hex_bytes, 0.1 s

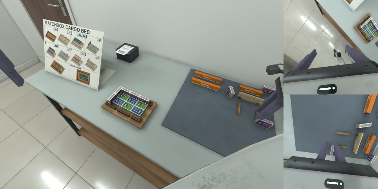R 483 444 297, -1 100 0, 51 1 86, 27. L -380 223 223, 0 100 0, 93 0 38, 128. Base. Head -22 48. Camera 529, 0 74 67, 100 0 0

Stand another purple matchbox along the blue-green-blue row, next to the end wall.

754836842800800800C95800800800800800800000800800800800800
